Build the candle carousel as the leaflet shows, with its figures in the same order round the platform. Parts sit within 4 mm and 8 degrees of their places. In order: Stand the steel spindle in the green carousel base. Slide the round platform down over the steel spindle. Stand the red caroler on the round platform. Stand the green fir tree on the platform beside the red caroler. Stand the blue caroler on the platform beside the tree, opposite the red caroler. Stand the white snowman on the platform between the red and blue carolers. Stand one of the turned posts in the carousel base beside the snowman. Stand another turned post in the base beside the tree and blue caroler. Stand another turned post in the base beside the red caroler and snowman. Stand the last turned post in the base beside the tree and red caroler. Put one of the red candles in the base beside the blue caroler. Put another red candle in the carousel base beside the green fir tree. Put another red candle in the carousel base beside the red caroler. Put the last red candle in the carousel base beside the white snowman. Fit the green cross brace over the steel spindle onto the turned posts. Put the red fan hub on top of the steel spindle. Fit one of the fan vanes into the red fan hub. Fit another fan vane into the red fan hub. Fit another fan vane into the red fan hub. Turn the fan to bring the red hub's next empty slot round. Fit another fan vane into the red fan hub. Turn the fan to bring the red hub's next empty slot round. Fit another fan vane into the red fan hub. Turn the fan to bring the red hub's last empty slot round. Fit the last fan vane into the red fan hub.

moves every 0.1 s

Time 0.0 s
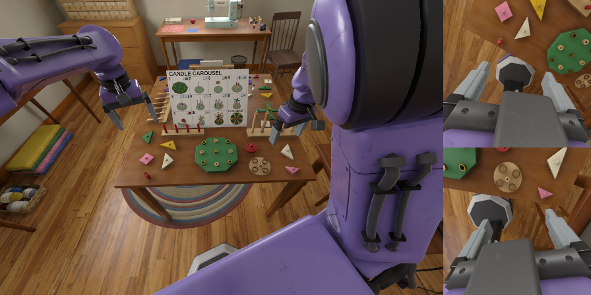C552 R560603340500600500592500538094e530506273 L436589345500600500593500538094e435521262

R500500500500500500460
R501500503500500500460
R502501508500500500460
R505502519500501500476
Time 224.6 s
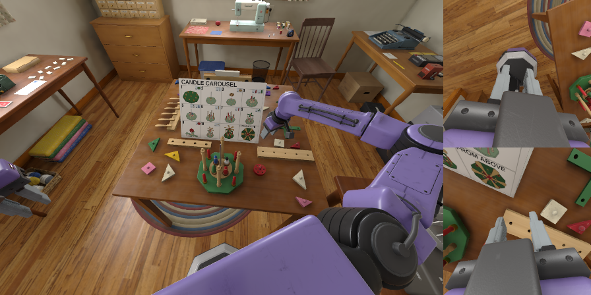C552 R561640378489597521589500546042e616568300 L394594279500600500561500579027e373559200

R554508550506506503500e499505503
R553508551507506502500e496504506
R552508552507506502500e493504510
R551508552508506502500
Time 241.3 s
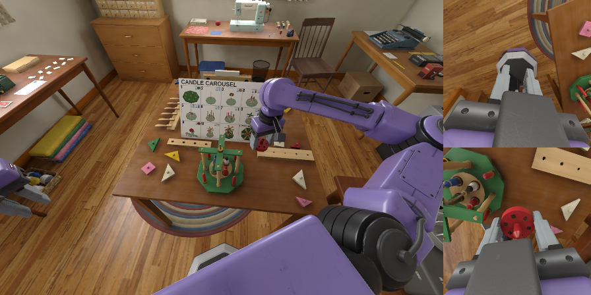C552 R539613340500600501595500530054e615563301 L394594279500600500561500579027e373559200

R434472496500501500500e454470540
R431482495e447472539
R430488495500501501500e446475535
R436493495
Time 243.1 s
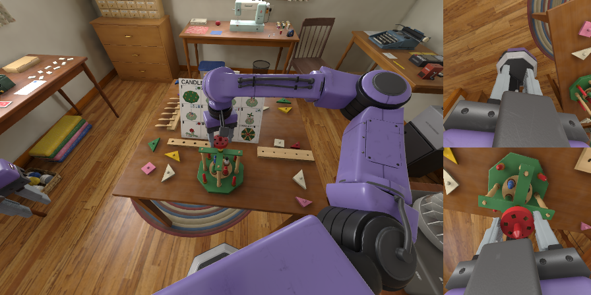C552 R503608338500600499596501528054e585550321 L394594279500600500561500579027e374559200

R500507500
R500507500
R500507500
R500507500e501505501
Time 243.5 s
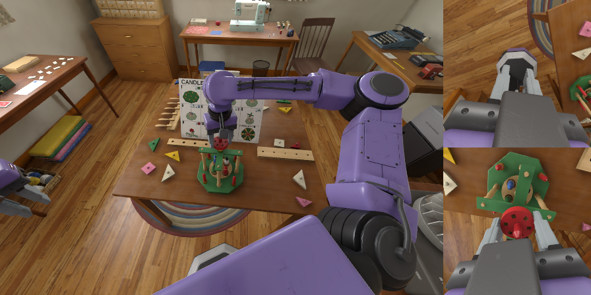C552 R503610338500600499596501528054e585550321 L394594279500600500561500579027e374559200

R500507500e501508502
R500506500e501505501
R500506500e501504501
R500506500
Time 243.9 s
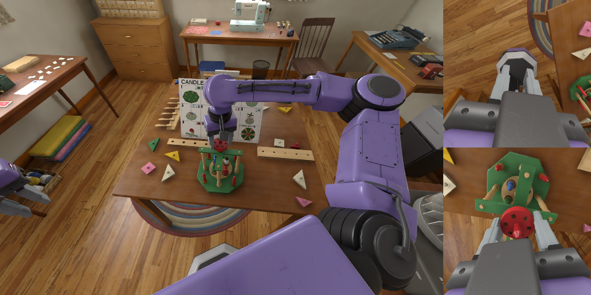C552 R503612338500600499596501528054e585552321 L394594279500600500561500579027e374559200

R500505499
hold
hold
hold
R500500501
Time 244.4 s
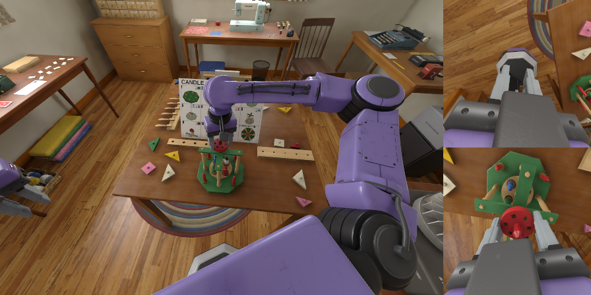C552 R503612338499600499596501528054e585552322 L394594279500600500561500579027e374559200

hold
hold
hold
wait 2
R500500500500500500514
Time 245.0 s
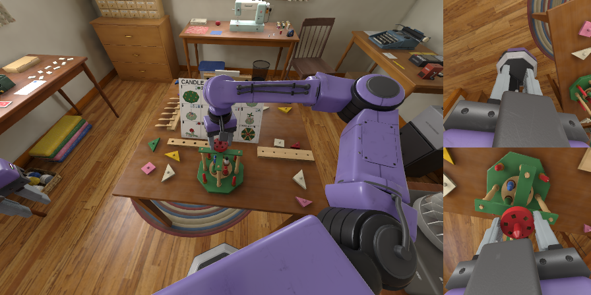C552 R503612338500600499596501528054e585552322 L394594279500600500561500579027e374559200

hold
hold
hold
R501499499
R501494499
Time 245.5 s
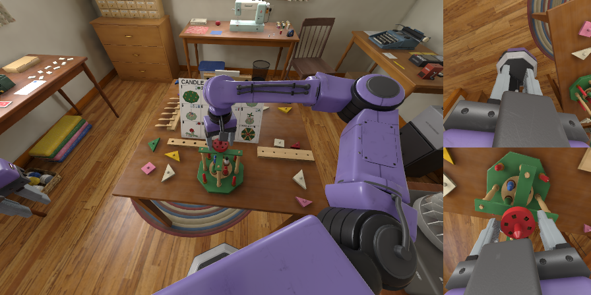C552 R503612338500600499596501528068e585552322 L394594279500600500561500579027e374559200

R501488500500499500500
R500484500499493500500
R500483499498487499500
R501483498497480498500
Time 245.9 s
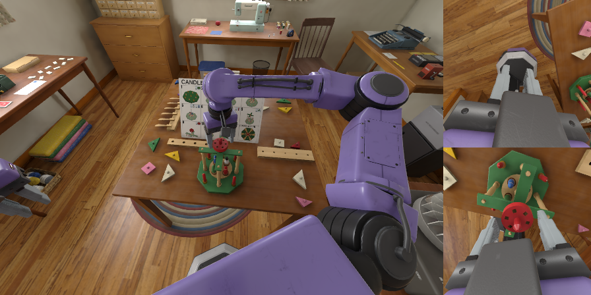C552 R503608338500600498594501533068e585551321 L394594279500600500561500579027e374559200

R501482498496477498500
R502483498496475497500e494498502
R503483497495474497500e493498502
R503485497496474496500e493498502
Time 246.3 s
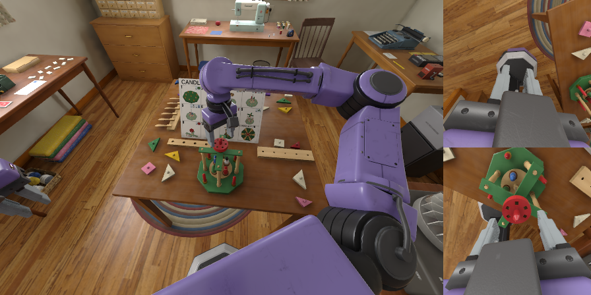C552 R504602337504600494581500559068e584549321 L394594279500600500561500579027e374559200

R503485497496474496500e492497502
R504487497496474496500
R504488496496474496500
R505489496497473496500
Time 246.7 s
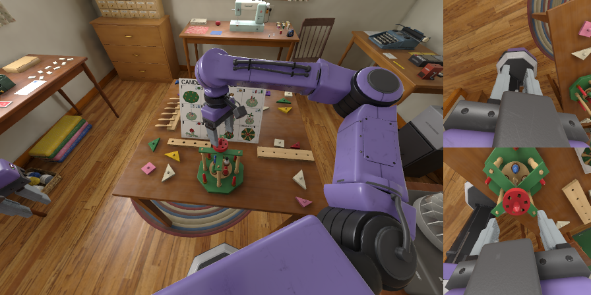C552 R505598336510599492561501579068e582549322 L394594279500600500561500579027e374559200

R505490495497473495500
R506492495498474495500
R506493495498474495500e494499501
R506494495498474495500e495499501
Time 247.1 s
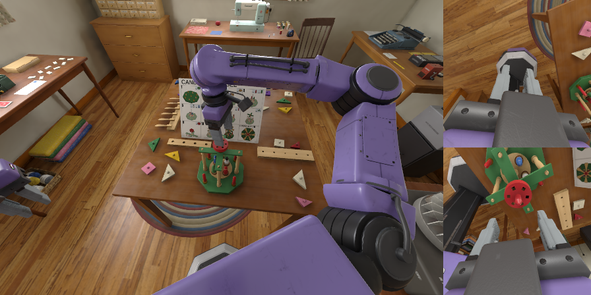C552 R507595335517598493536500593068e580547322 L394594279500600500561500579027e374559200

R506495495498474494500e495501502
R506496495499474494500
R507497494499474494500
R507499494500474495500
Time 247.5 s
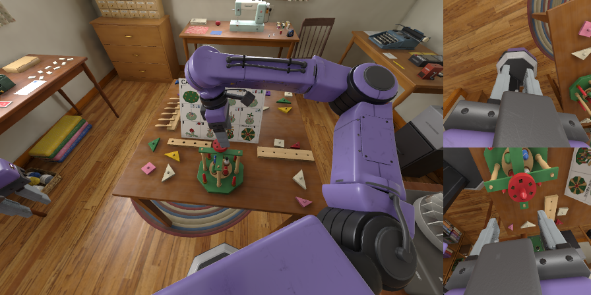C552 R508594333524597497511500599068e578547322 L394594279500600500561500579027e374559200

R508500494500474495500
R508501493501474495500
R508502493501474494500e501504501
R509504491502473494500e503503500
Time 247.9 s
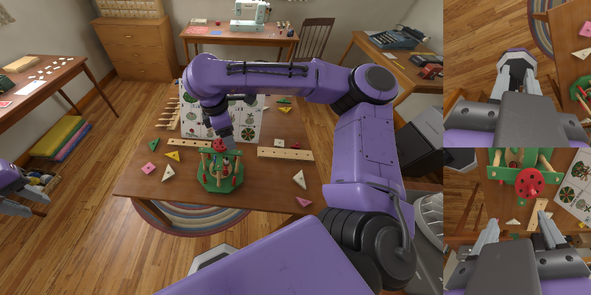C552 R511595331529595506479500598068e579547322 L394594279500600500561500579027e374559200

R510506489502474495500e506503499
R511507488502474495500e508502498
R512508487502474495500
R511509488502474495500
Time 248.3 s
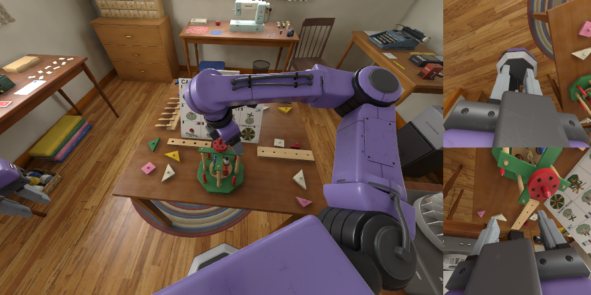C552 R515597327531593517452500588068e581548322 L394594279500600500561500579027e374559200

R510509489503474495500e509504498
R508509491503474496500e509505498
R506509493503474496500
R505509495504474496500
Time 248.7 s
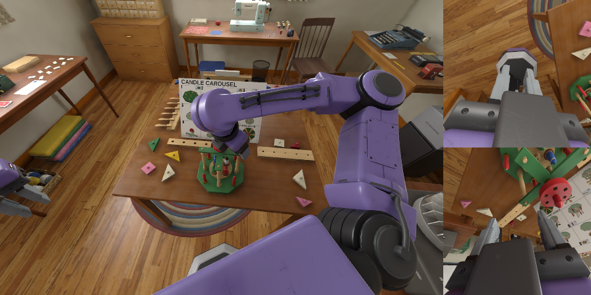C552 R517600324529591529430500571068e584550322 L394594279500600500561500579027e374559200

R503508496504474496500
R502507498504476497500e508509499
R501506499503479498460
R500504500503485498460
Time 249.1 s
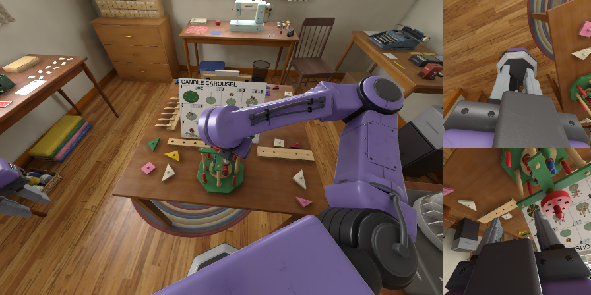C552 R518602324523589539414500551042e586553322 L394594279500600500561500579027e374559200

R500503500502490499468
R499501500501494499500
hold
hold
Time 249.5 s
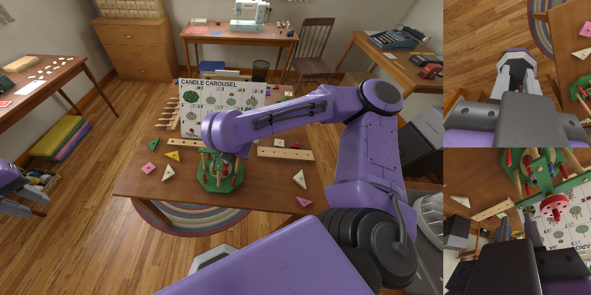C552 R517602324521588542411500545026e587555321 L394594279500600500561500579027e374559200

hold
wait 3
B500500502
B500500508
B500500518
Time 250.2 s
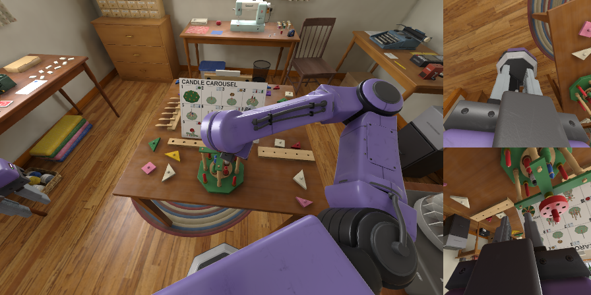C552 R517602324521588542410500545026e587555321 L394594279500600500561500579027e373559200

R500500500 B500500528
L499500499 B500500537
R499500500 B500500545
L499500499 B500500553
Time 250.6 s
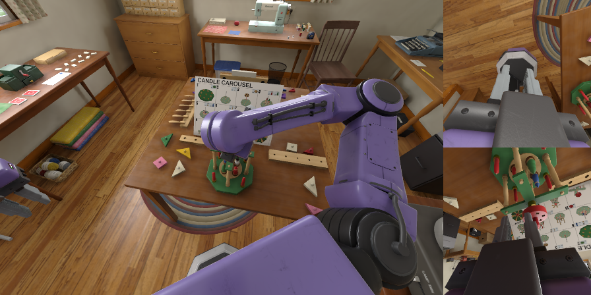C552 R517602324521588542410500545026e587555321 L394594279500600500561500579027e374559200

B500500560
R499500499 B500500566
L500500499 B500500572
L500500499 B500500577
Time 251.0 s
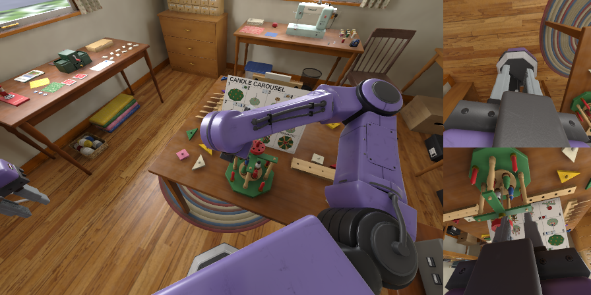C552 R517602324521588542410500545026e587555322 L394594278500600500561500579027e374559199

B500500580
B500500582
L500500499 B500500583
B500500584
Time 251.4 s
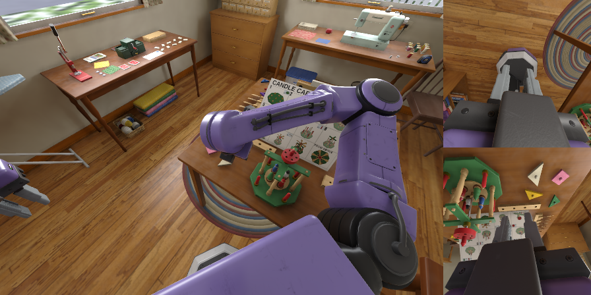C552 R517602324521588542411500545026e587555322 L394594278500600500561500579027e374559199

B500500583
B500500581
B500500578
B500500574
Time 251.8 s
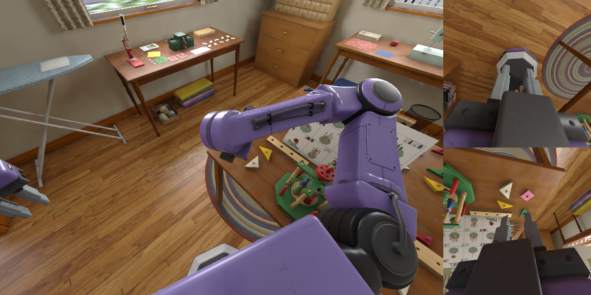C552 R517602324521588542411500545026e587555322 L394594278500600500561500579027e374559199

B500500568
B500500562
B499500555
L501499501 B499500548
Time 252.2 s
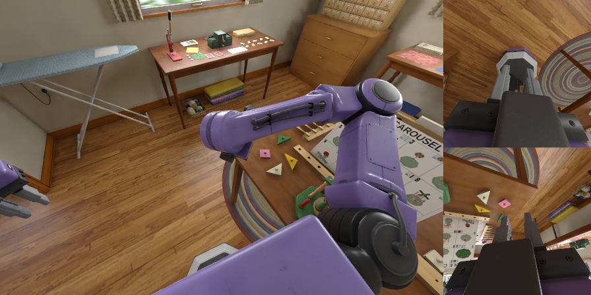C552 R517602324521588542411500545026e585555323 L394594278500600500561500579027e374559197

R501500500 B500500540
B500500531
B500500521
L501500501 B500500511
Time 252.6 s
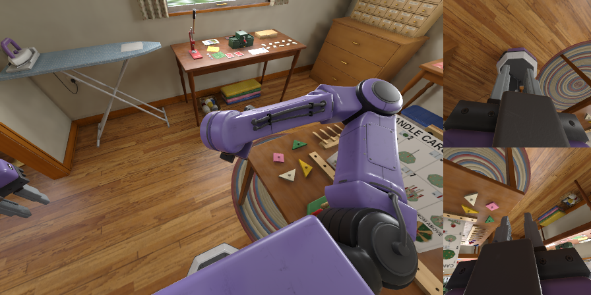C552 R517602324521588542411500545026e587555322 L394594278500600500561500579027e374559200

R502500500 L501500501 B502500504
B507500501
B515500501
B524500502
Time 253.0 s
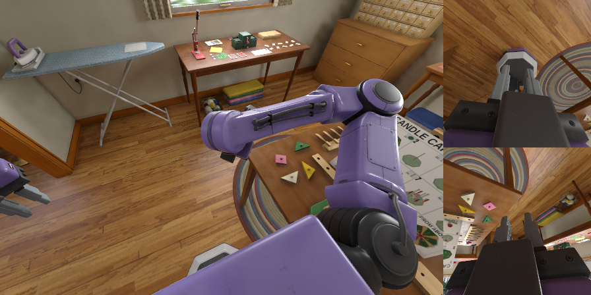C552 R517602324521588542410500545026e587555323 L394594279500600500561500579027e373559201

B533500504
B541500505
B548500506
B554501507
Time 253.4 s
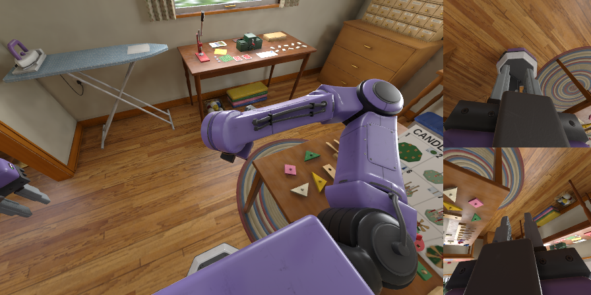C552 R517602324521588542410500545026e586555325 L394594279500600500561500579027e372559202

B560501508
B565501507
B568500506
B570501508
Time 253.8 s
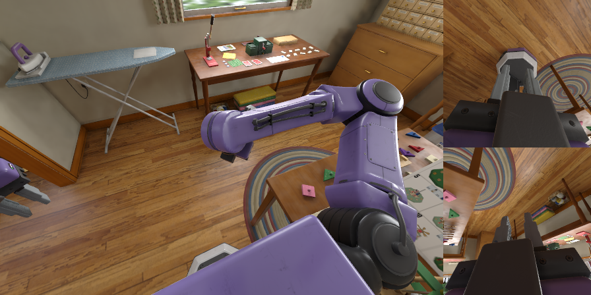C552 R517602324521588542410500545026e587555322 L394594279500600500561500579027e374559200

B572501510
B573501509
B572500507
B570501508
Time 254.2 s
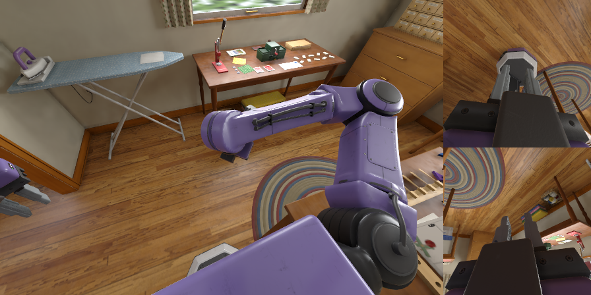C552 R517602324521588542410500545026e586555325 L394594279500600500561500579027e372559203

B567501509
B563501508
B558500506
B552500506
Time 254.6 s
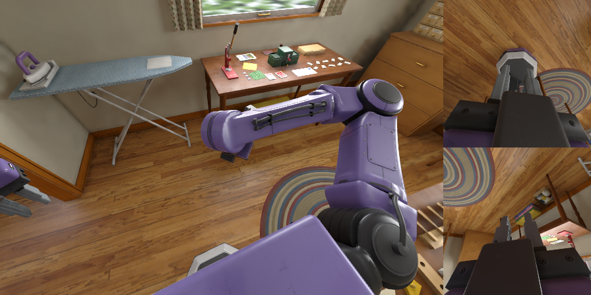C552 R518602324521588542411500545026e587555321 L394594279500600500561500579027e374559199

B545500506
B538500506
B530500504
B522500503
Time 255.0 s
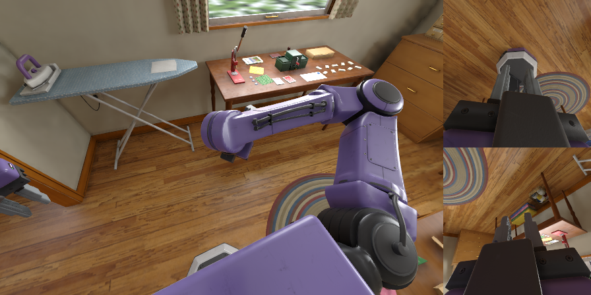C552 R518603324521588542411500545026e587555321 L394594279500600500561500579027e374559199

B513500502
B505500500
B503500496
B506500490
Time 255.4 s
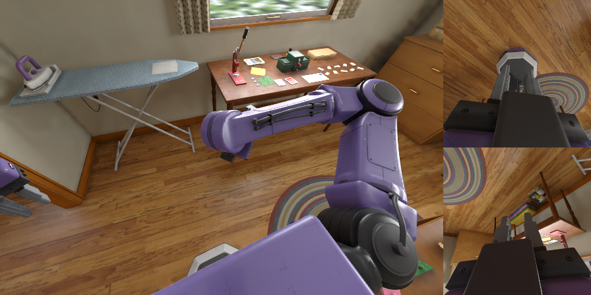C552 R517602324521588542411500545026e587555322 L394594279500600500561500579027e374559200

B511500482
B516500474
L500501503 B521499467
R501500501 L501500502 B525499460
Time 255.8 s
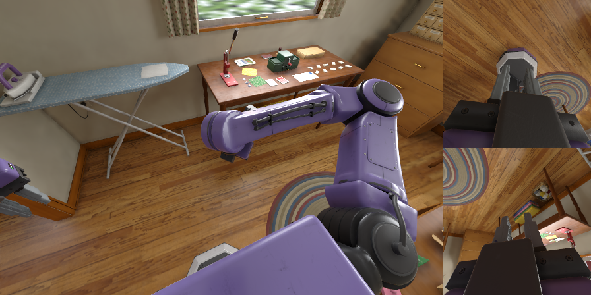C552 R517602324521588542410500545026e587555322 L394594279500600500561500579027e374559200

B528499454
B532499449
B536498442
L500500502 B539498437
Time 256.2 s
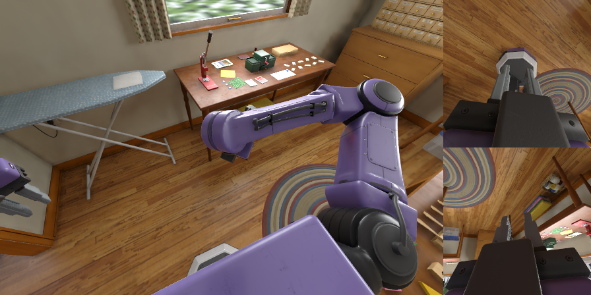C552 R518602324521588542410500545026e587555322 L394594279500600500561500579027e374559201

R501501502 B542497433
B545497429
B547497425
L501500501 B549496422
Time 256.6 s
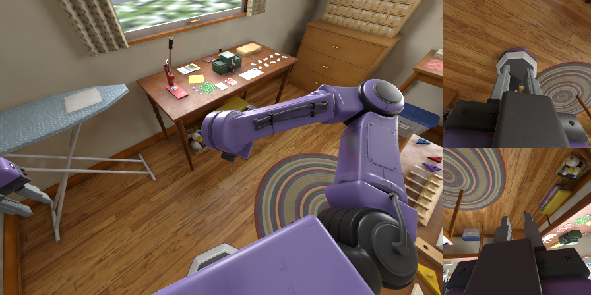C552 R518602324521588542410500545026e590555322 L394594279500600500561500579027e372559207

R501500500 B551496418
B552496417
B553496417
B554495414
